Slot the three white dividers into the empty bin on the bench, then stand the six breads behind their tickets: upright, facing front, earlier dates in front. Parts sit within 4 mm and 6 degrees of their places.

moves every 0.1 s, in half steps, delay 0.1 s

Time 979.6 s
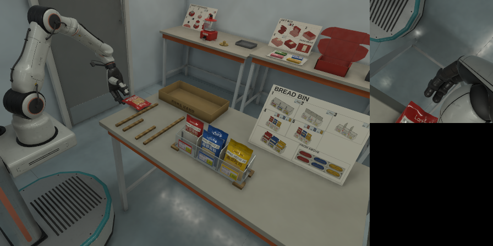C537 R422679549573534440473594522052t521530677i534603678m509603678r486557594l470556585e357568505

R550498469500508498500
R535498478500506498500
R520496486
R509498493
R502498496500500500500
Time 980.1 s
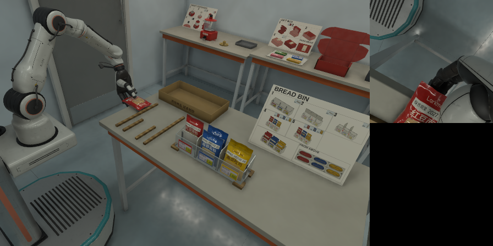C537 R433679542568534435475594524052t521530677i534603678m509603678r486557594l470556585e362568504

hold
hold
Rt500504500i500497500m500498500
Rt500509500i500491500m500492500
Rt500513500i500488500m500488500
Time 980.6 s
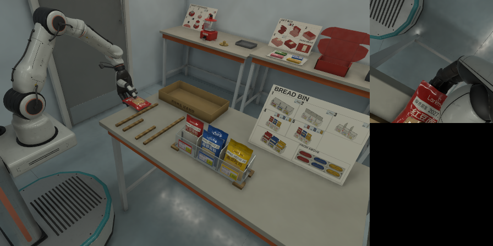C537 R434679542568534435475594524048t521532677i534601678m509602678r486557594l470556585e363568504

Rt500512500i500487500m500488500
Rt500510500i500493500m500488500
Rt501510497i499495498m499494498r500500499l500500499
Rt502525492i498487496m499487495r500500496l500500496
R505498494t504537486i497481494m499481492l501500496
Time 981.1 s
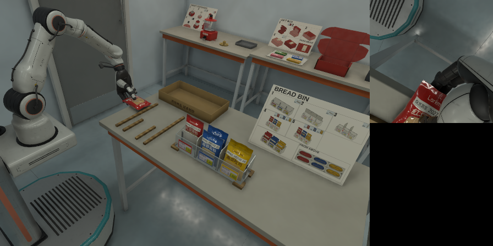C537 R433679542568535436475594524023t522545677i533588677m509590678r486557593l470556584e362568504

Rr500500496l501501496
Rr500500496l501501496
Rt503524490i498488496r500500496
Rt503523491r500501496l501501497
Rt503520492i499489496m499489496r500501496l500501497
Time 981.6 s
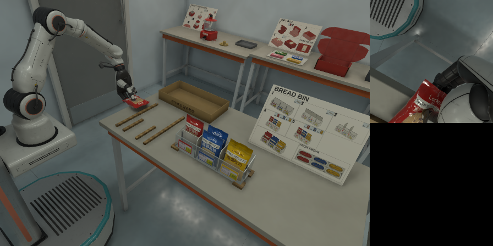C537 R433679543568535436475594524005t522556674i532581676m509584675r486557586l470557578e362568504

Rt502518494i499491497m499490497r500501496l500501497
Rt502512496i499493498m499493498r499501496l500501497
Rt501509497i499495499m499494499l500501497
Rt501508498i500496499m500495500r499502498
Rt501506498i500496499m500497500r500502498l500501499
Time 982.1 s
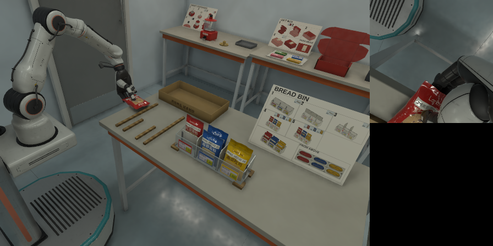C537 R433679543568535436475594524008t522553675i533582677m509584676r486559581l469559573e362568504

Rt501505499i500497499
Rt500504499i500498500m500498500r500502499
Rt500503499i500499500m500499500r500501501l501499501
Rm500499501r500500502l501499502
Rt500503499i500499500m500500501r500498504l501498503
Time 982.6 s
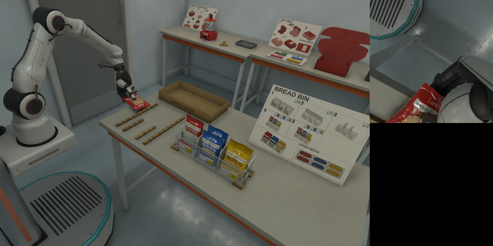C537 R433678543568535436475594524014t521548676i534582678m509584676r486561580l469559573e362568504

Rr500498504l501499504
Rt500505499
hold
Rr500500501
Rl500499501
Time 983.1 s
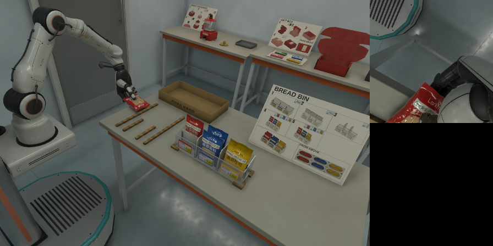C537 R433678543568535436475594524015t521547677i534583678m509584677r486559585l470558577e362568504

R507494493504502502500t500504499r500500502
R507484491509502509500l501499502
R509468491514500518500r500499502
R511456489520500524500i500499500r500499502l501500502
R511448491525502527500
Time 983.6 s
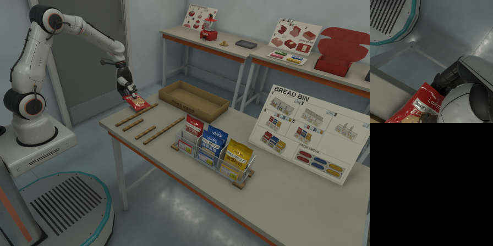C537 R434675542565546439466589531017t521547677i534583678m509586678r486558587l470556579e362566499

R511442491527502529500t500503499r499500502l500500502
R513436489525502529500m499498499
R516432486525502531500r500500502
R520428480525504527500l501500501
R527426473526508523500
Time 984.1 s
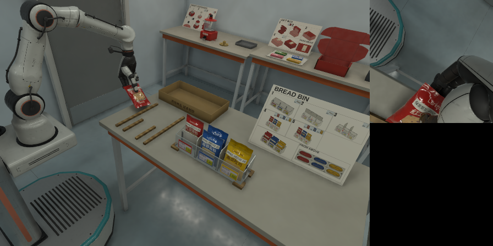C537 R436660540548574453444567549018t521546677i534584679m509586678r486558590l470556581e362560486

R535426459524516519500t501506499i499497499r500500499l500500499
R544426446521524512500m500497500r500500497l500500498
R551426437519530506500t501506499r500501496l500501497
R554428431518532502500
R556432428518534502500t501505499m500498499
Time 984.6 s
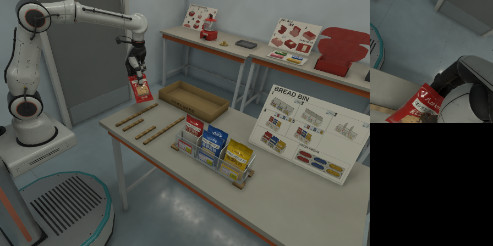C537 R447641528530589464449546572016t521547677i533584678m509586679r486558587l470557579e363557475

R556436426518532502500t501504499r499500500
R559440422518532500500i500498499r500499501l501499501
R561444418518532500500r500499502l501499502
R561450416518532500500t500504499r500499503
R564456414518530500500l500500502
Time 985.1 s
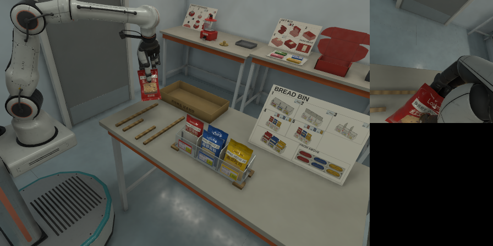C537 R462625508518595475473529592017t521546677i534583678m509586678r486558588l470556580e365557467

R564460412518530498500i500499500r500500502
R564464412518532498500t501503499l500500501
R564466410518532498500r500500501
R564470408520532498500m500499499l501500501
R564474410521532496500r500500501
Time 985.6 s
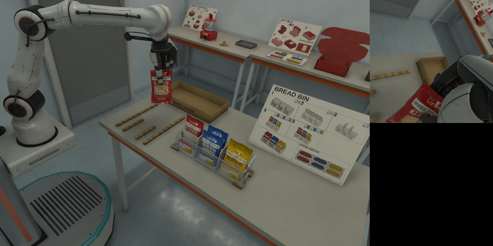C537 R480615485512599490502510599018t521546677i534584678m509586678r486557591l470556582e374559459

R564480412519530496500
R562486414519532496500t500506499i500498499m500498499
R559494416519532496500t501507499i499497499m500497499r500500497l500500498
R555500419519532494500t501508498i499497499r500500496l500500496
R552510423521532492500r500500496
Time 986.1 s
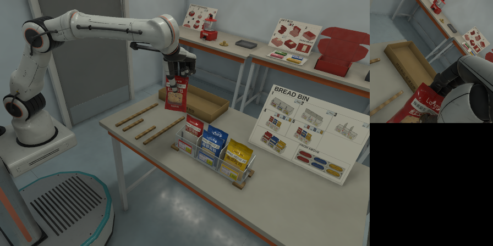C537 R498611462513599506531491594016t521547677i534583678m509586678r486558590l470556582e384565448

R550514429521532492500t500505499r500501497l500501497
R547518433519530494500t500503500i500498500l500501499
R538516446513524493500m500498500r499501500l501500501
R524510462509518495500r499500502
R512504483504510496500r500500503l501499502
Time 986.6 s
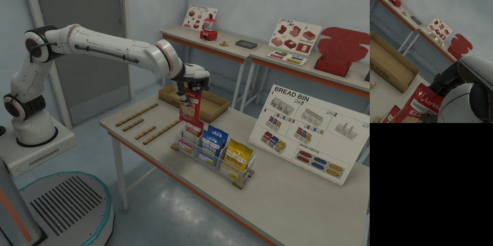C537 R511615445519596519553474580016t521547677i534583679m509586678r486558587l470557579e388570439

Rl500499502
Rr500500502
Rl500500502
Rr500499502
hold
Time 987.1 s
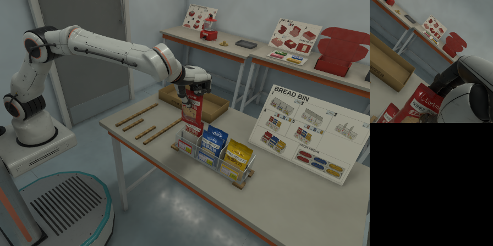C537 R512616444521596519555472578016t521547678i534583679m509586679r486558590l469556582e388570439

hold
R496498504
R495498506
hold
hold
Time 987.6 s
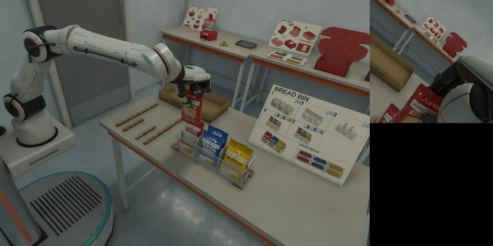C537 R512616445521596519555472579016t521547678i534583679m509586679r486557591l470556583e388569439

Rr500500501l501500501
R500500500
R504510502506500505500
R509524507511498509500
R508544505509498509500
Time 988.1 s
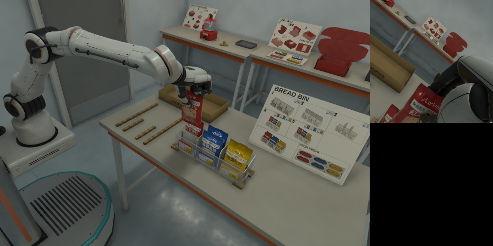C537 R512617445519596522556472578016t521547678i534583679m509586679r486557592l470556583e389570439

R504558502
R498564502
R498566502
R498566500
R498566500
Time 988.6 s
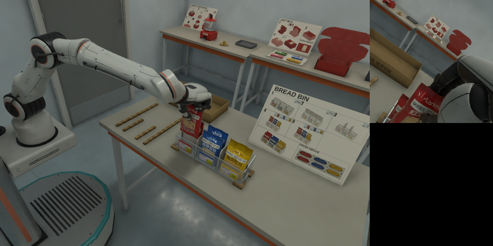C537 R513634446515596525556471578017t521547678i534583679m509586679r486557592l470556583e393574437

R498566500
R498566502
R496560500
R496548500
R498534500
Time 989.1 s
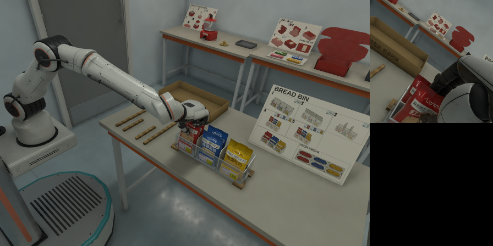C537 R513652446515596525556471578017t521547678i534583679m509586679r486557592l470556583e395576436

R498522502
R498508502
hold
hold
hold
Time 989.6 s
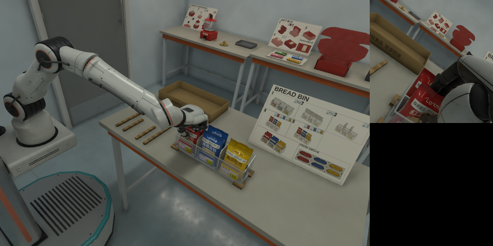C537 R513656446516596525556471578016t521547678i534583679m509586678r486557592l470556583e396577436

Rt500503499
Rt500499499i500504500m500503500
Rt500491500i500512500m500510500r500500501l500500501
Rt501488499i500515499m500513499
Rt501489499i500512499m500512499r500500501
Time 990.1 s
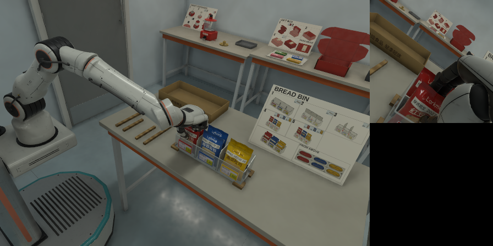C537 R513656446516596525556471578027t521542677i534591678m509591678r486557593l470556584e396577436

Rt501491500i500506500m499509500
R500500502t500498500i500503501m499507501
Ri500502501
Ri500502500
hold
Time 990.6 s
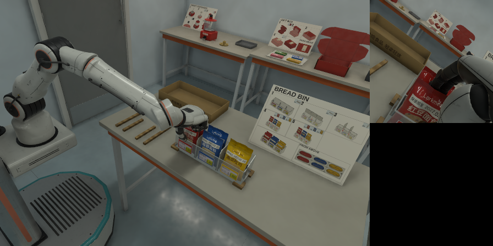C537 R513656445516596525556471578045t522533677i533599678m508600677r486557593l470556584e396577436

Ri501502500
R498498502m501503501
R496496500m501503502
R496492500i500502501
R496484500
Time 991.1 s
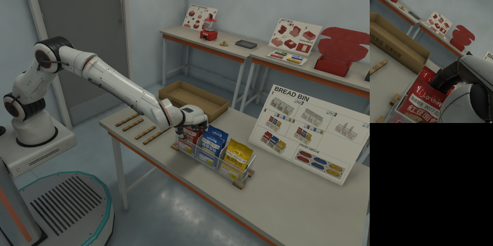C537 R513656445516596525556471578045t522533677i534599678m509601678r486557593l470556584e396577436

R498470500m500501501
R498454500i500501500
R498440502i500499499
R498434502m500498499
R498436502
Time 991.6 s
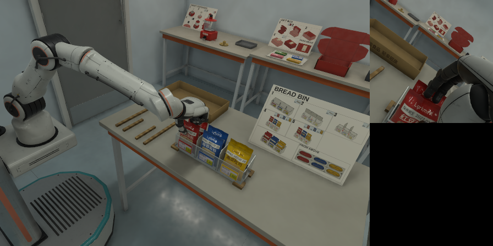C537 R512645445516596525556471578046t522533677i534600678m509602679r486557593l470556584e394575436

R498446500m500498499
R498470500
hold
hold
hold
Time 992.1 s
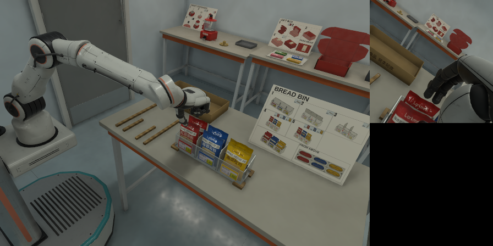C537 R512636445516596524556471578045t522533677i534599678m509600678r486557593l470556584e392574437

R496482498t500496500i500504500m500504500
R491464491t500490500i500510500m500510500
R484440482t500488500i500512500m500512500
R480424478
R478414476
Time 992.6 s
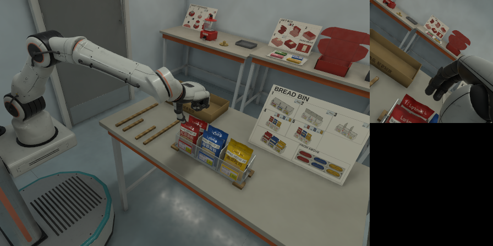C537 R510627442516596524556471578066t521523677i534610678m509611678r486557593l470556584e391572436

R478414476
R480420478
R480428480
R485450486
R491468493
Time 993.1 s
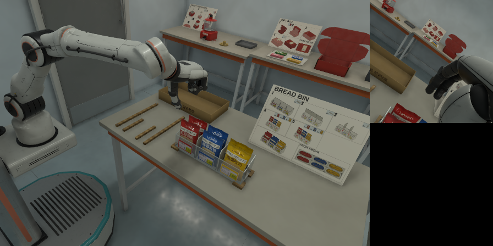C537 R505606436516596524556471577070t521521677i534612678m509613678r486557593l470556584e389571434

R496488498
hold
hold
hold
hold
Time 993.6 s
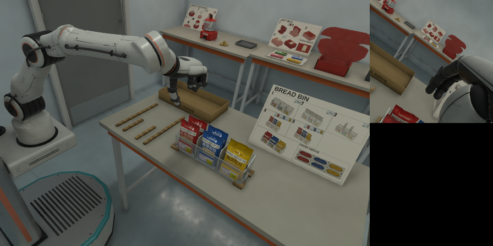C537 R505604435516596524556471577070t521521677i534612678m509613678r486557593l470556584e389572434

hold
hold
hold
hold
hold
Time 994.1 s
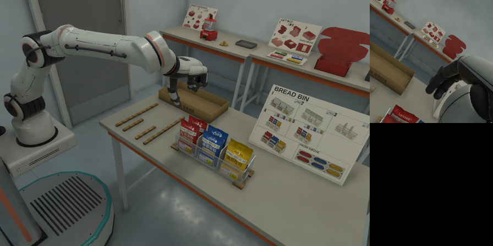C537 R505604435516596524556471577070t521521677i534612678m509613678r486557593l470556584e389572434

done
